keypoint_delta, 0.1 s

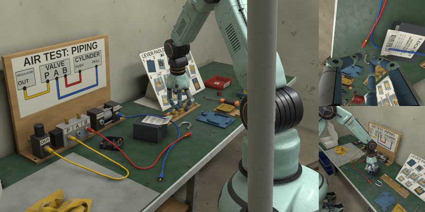R 90 537 1248, 8 99 11, -78 -1 63, 18, tips 0 -34 146, 7 4 147, -8 4 147. Base. Camera 676, 1 40 92, 100 -2 0

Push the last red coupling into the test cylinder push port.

R517536493507498504509502491t500500500i500500500m500500499 B500500500
